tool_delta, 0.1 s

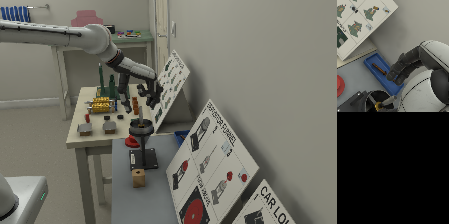R -109 458 1129, 3 100 2, 86 -4 51, 63, tips 21 24 177, 33 107 178, 9 109 178, -14 58 90, -30 55 84. Base. Camera 675, -1 40 92, 100 2 0

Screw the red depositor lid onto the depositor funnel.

R538511510502500486503t500498500i501503500m500501500r500500502l500500500 B500500500
